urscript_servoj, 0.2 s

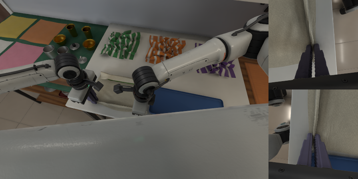R joints 80 22 -109 119 -109 75 31, 299 -54 803, 0 0 -100, 94 -33 0, 7. L joints 64 44 -88 116 67 -84 -37, 370 166 803, 0 0 -100, -94 33 0, 7. Torso joints 377. Base. Head -6 62. Camera 133 -7 1327, 47 -5 -88, -10 -99 0
servoj([1.4031, 0.3839, -1.9076, 2.0811, -1.9070, 1.3059, 0.5326]) # right
rq_move(241) # right
servoj([1.1251, 0.7735, -1.5303, 2.0176, 1.1681, -1.4688, -0.6524]) # left
rq_move(241) # left
set_torso([0.377])
set_base([0.000, 0.000, 0.0000])
set_head([-0.1036, 1.0825])

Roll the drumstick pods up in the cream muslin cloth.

servoj([1.4016, 0.3826, -1.9103, 2.0747, -1.9074, 1.3059, 0.5281]) # right
rq_move(243) # right
servoj([1.1220, 0.7702, -1.5328, 2.0089, 1.1633, -1.4640, -0.6564]) # left
rq_move(244) # left
set_head([-0.1032, 1.0811])
